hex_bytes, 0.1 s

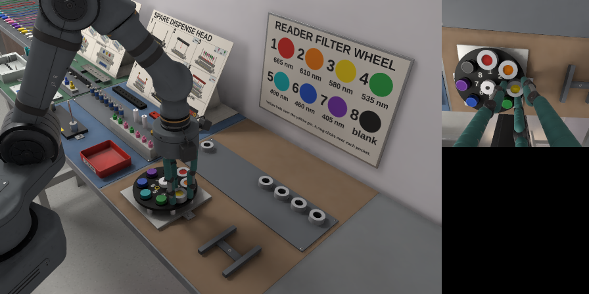R -82 652 711, 1 100 0, 100 -1 -2, 36. Base. Camera 705, 2 59 81, 100 -3 0

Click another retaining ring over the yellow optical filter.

80080080080F7FD81AA33800800800
